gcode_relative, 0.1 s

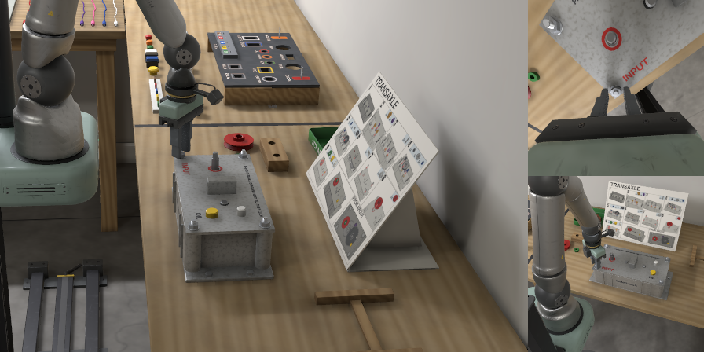R 321 -30 122, 1 0 -100, -59 -81 0, 27. Camera 173 -1766 957, 17 87 -46, 99 -16 6

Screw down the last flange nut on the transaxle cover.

G91 G1 X-0.4 Y0.2 Z0.1
